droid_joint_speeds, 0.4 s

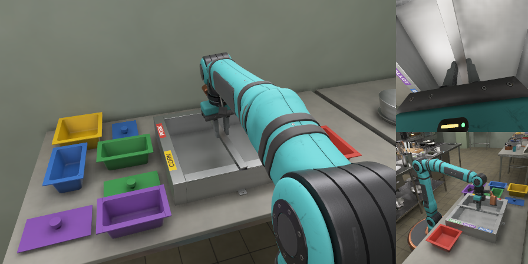R joints 8 -6 104 -6 80 -6, 594 -101 92, 0 -11 -99, 3 99 -11, 22. Camera -59 189 585, 79 -25 -57, -31 -95 -1

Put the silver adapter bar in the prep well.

[0.03, 0.01, -0.01, 0.13, 0.01, -0.05, 1.00]
